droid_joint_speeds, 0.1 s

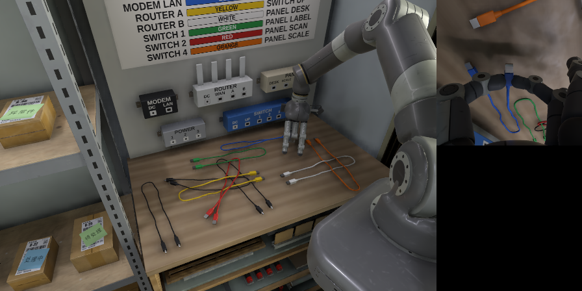R joints 47 65 25 72 -40 60 -172, 620 -330 46, -1 11 -99, -72 69 8, 7, tips 0 -17 157, 30 102 173, 0 13 159, -30 105 172. Torso joints 884. Base. Camera 2 438 711, 68 -44 -59, -56 -82 -4

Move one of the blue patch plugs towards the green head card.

[0.00, 0.01, 0.00, -0.01, 0.00, 0.00, 0.00, 1.00, 0.000, 0.000, 0.000, 0.000, 0.000, 0.000, 0.000, 0.000, 0.000, 0.000, -0.019, 0.004, 0.001, 0.000, 0.000, 0.00]
